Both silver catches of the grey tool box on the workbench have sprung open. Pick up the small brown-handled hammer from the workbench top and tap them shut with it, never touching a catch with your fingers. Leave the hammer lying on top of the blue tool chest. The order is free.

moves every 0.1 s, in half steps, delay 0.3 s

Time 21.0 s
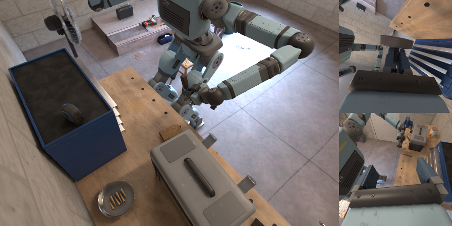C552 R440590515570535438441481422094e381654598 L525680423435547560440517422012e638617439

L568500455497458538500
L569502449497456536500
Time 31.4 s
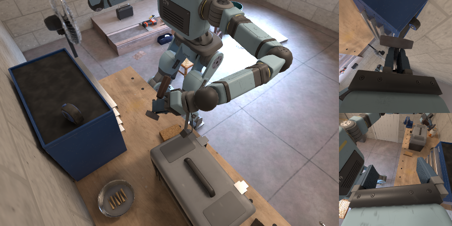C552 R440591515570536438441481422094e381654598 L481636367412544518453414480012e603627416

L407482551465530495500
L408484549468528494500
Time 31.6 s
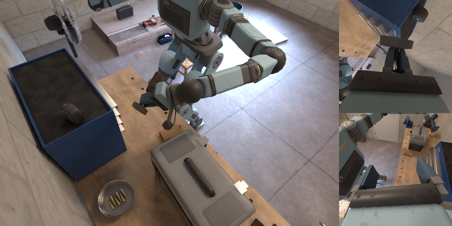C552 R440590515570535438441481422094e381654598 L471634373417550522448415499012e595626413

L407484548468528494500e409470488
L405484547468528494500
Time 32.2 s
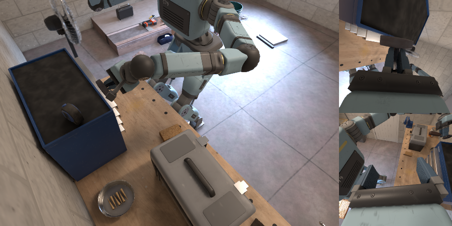C552 R440590515570535438441481422094e381654598 L440630389430566527450428548012e565618409

L413502531458538493500
L419508525458538493500
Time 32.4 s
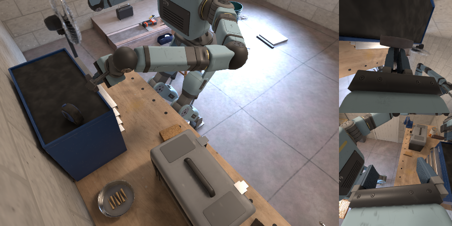C552 R440590515570536438441481422094e381654598 L429629394435572526456437564012e553616411

L425514515456538491500
L429520508456538491500
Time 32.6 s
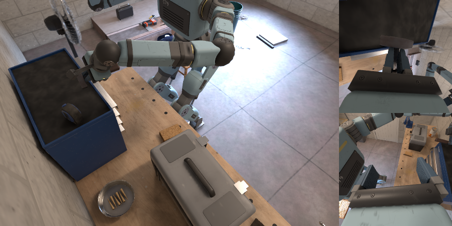C552 R440591515570536438441481422094e381654598 L419630397441577523465450579012e541613413

L424528505459536491500
L414536503460534492500
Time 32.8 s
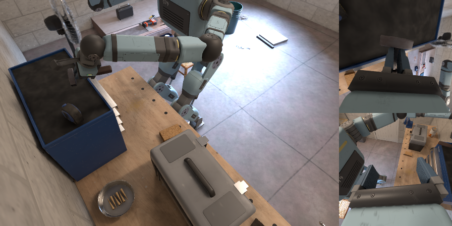C552 R440590515570536438441481422094e381654598 L411631399447583518476465591012e530611417

L416542502468528494500
L435544502476520497500
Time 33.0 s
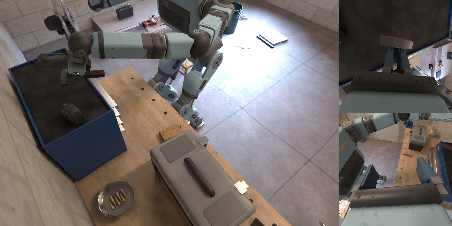C552 R440590515570536438441481422094e381654598 L402634400452587512489481597012e519611422

L462542500485512498500
L482538498
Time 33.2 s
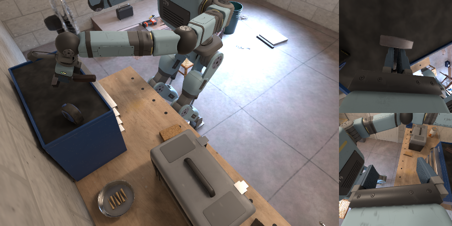C552 R440591515570535438441481422094e381654598 L393639400456589506500493600012e507612428

L494532499
L497522501
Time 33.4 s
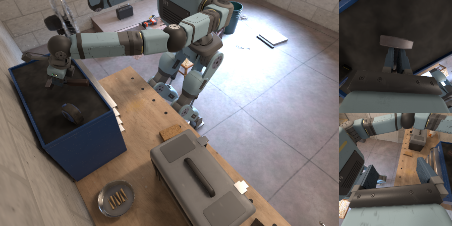C552 R439591515570535438441481422094e381654598 L388644400457590503505499600012e501614432

L500510500
hold
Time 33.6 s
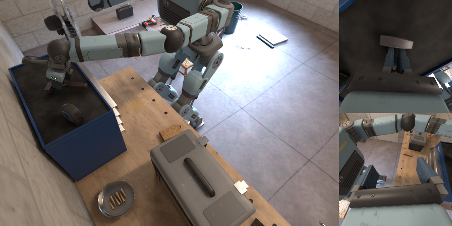C552 R440590515570536438441481422094e381654598 L387648400457590503505500600012e500616433

L502500501
hold
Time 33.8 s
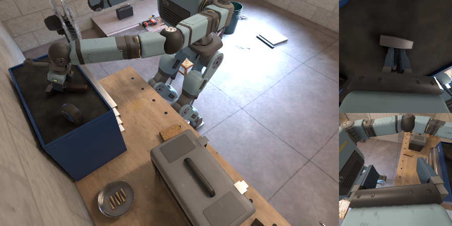C552 R440591515570535438441481422094e381654598 L386649400457590503505500600012e500616433

hold
L500500500
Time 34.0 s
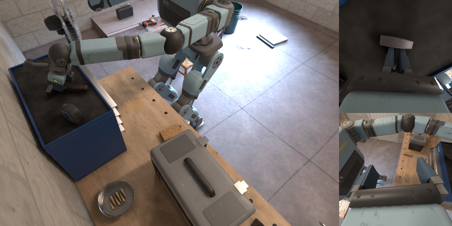C552 R440590515570535438441481422094e381654598 L387649400457590503505500600012e500616432

L500504500499500502537
hold
hold
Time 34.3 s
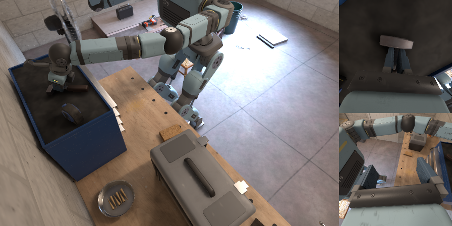C552 R440591515570535438441481422094e381654598 L387650400457590502505500600012e500616432

hold
L499500502
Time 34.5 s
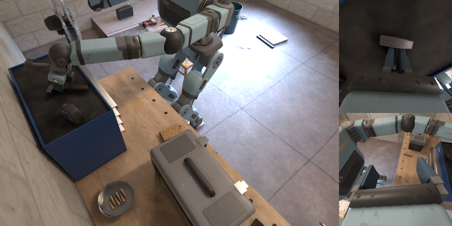C552 R440590515570535438441481422094e381654598 L387650400457590502505500600028e501616432

L502484504
L510462506
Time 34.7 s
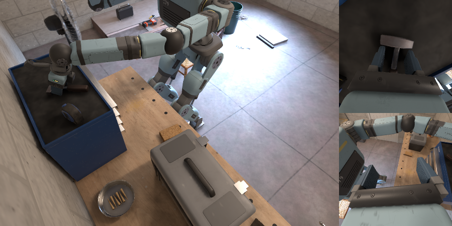C552 R440590515570535438441481422094e381654598 L387650400457590502505500600049e501617432

L521446511
L532440517e539460479
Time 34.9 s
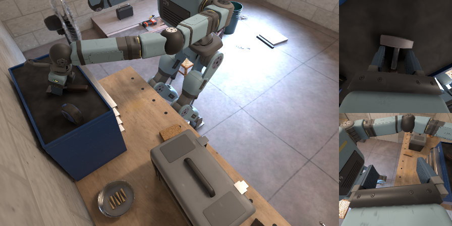C552 R440591515570535438441481422094e381654598 L387649401457590502505500600049e501616432

L547448531
L560454540
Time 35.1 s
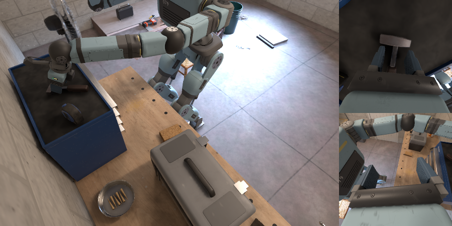C552 R440591515570535438441481422094e381654598 L388645401457590502505500600049e504613430

L570460543
L573464545
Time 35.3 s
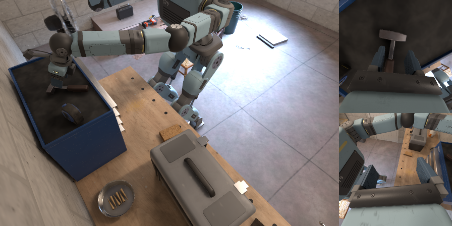C552 R440590515570535438441481422094e381654598 L394637405457590502505500600049e510608427

L572466547
L569468545
